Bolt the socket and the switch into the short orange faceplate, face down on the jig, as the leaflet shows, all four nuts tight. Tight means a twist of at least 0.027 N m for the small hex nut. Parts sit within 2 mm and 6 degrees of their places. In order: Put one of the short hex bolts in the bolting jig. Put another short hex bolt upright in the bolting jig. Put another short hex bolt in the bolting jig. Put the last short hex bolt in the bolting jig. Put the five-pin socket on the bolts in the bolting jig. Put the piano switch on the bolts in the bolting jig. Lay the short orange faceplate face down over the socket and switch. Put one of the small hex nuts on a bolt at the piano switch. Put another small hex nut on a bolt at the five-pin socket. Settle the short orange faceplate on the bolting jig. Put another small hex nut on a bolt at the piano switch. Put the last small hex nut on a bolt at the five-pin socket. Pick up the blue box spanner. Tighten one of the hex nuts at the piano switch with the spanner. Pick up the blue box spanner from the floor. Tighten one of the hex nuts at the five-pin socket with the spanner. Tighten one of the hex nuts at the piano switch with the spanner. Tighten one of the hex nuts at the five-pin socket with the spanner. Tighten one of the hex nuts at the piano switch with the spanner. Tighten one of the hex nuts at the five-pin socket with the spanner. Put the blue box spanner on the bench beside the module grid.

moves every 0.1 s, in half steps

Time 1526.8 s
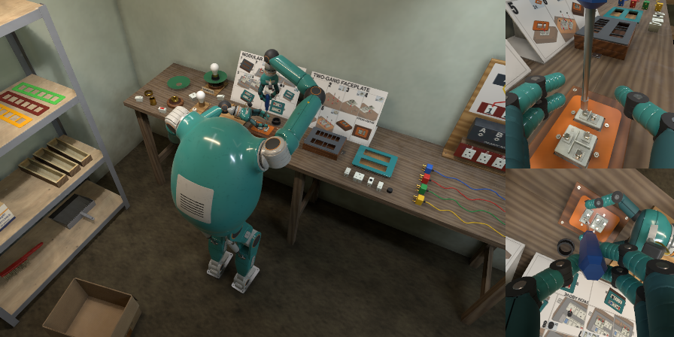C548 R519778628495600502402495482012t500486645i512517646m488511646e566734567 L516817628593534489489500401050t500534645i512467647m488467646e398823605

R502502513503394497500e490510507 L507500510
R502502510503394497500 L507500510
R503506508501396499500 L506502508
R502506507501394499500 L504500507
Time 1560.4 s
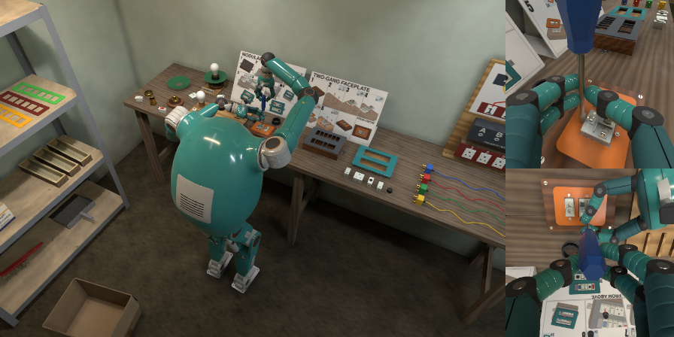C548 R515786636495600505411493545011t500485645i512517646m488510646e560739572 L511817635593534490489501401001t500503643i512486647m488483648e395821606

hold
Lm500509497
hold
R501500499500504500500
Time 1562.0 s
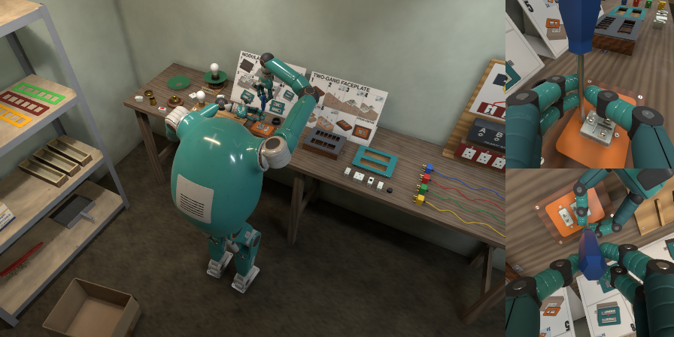C548 R515786635497600506439493579011t500485645i512517646m488510646e561737572 L511817635593534489488501401001t500503643i512486647m488483648e395821606

R503502500500518500500
R503502500500530500500
R503502500499522499500
Ri500483494m500492497
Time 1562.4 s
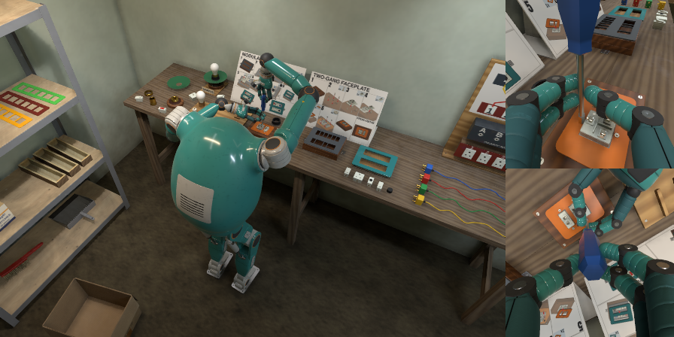C548 R515786635498600506450494586011t500485645i512517646m488510646e560737572 L511817635593534489488501401001t500503643i512486647m488483648e395821606

R501500501500504500500
hold
hold
Ri500482493m500496498
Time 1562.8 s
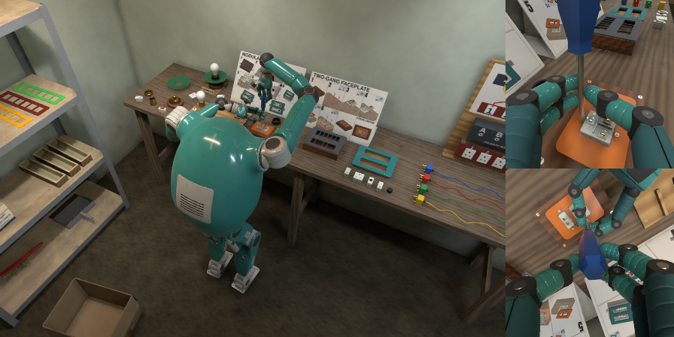C548 R515786635498600506450494587010t500486645i512517646m488507645e560737572 L511817635593534489488501401001t500503643i512486647m488483648e395821606

R503502500500498500500
R504500501501488499500
R503500503501482499500
Ri500480492
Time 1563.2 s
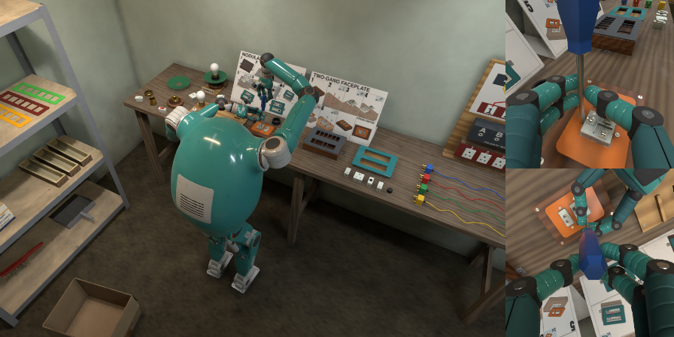C548 R515786636497600506442493582010t500486644i512518646m488507645e561738572 L511817635593534489488501401001t500503643i512486647m488483648e395821606

R500500500500496500500
hold
hold
L494500500
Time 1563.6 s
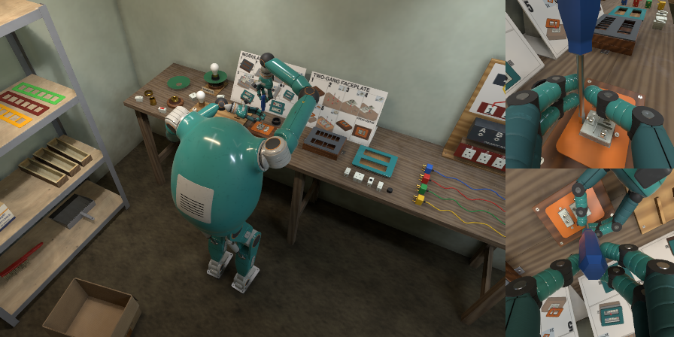C548 R515786635497600506442493581009t500486644i512518646m488507645e561738572 L511817635593534489488501401001t500503643i512486647m488483648e395821606

L494502506t500504501i500503499m500506498
Rm500498500 L494502506t500517503i500492500m500495499
Lt500523502i500483500m500485499
Lt500526501i500483499m500483499
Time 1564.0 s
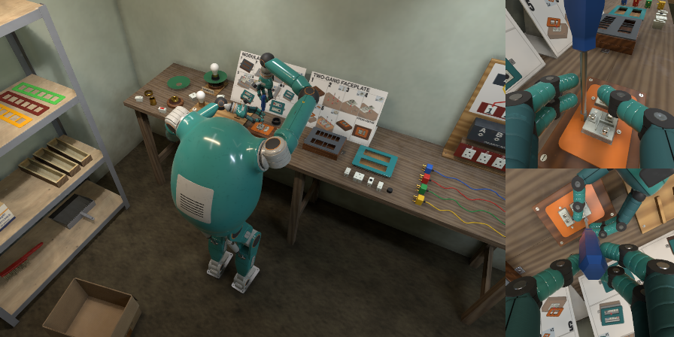C548 R515786636497600506442493581010t500486644i512518646m488507645e561738572 L510817635593534489488500401026t500521646i512477647m488476647e395821606

Li500486500
hold
Li500496500
R500498500
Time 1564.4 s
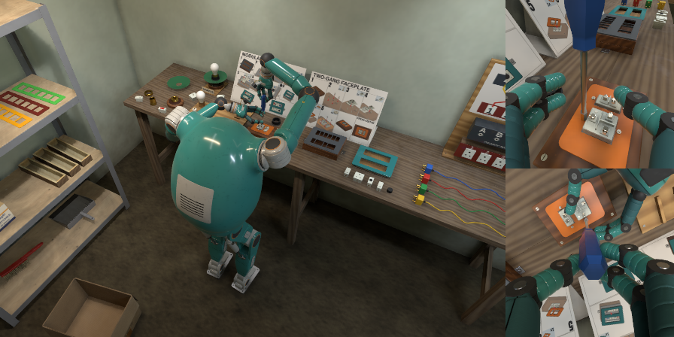C548 R515786636497600506442493581010t500486644i512518646m488507646e561738572 L510817635593534489488500401049t500534645i512468647m488467646e394821606

R500494500500496500500
R500490500500492500500
R500484500
R500478500500494500500 L500498500
